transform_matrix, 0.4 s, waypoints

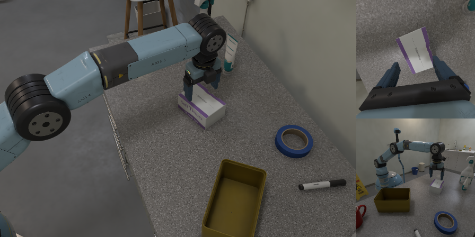R 678 731 121, -3 7 -100, 60 80 4, 85. Camera 897 36 868, -25 58 -77, 92 39 -1
matrix: -0.801 0.598 -0.025 0.678 0.596 0.800 0.070 0.731 0.062 0.041 -0.997 0.121; gripper: 0.085

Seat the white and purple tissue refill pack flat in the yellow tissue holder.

matrix: -0.891 0.454 -0.006 0.672 0.454 0.891 0.008 0.745 0.009 0.004 -1.000 0.095; gripper: 0.094
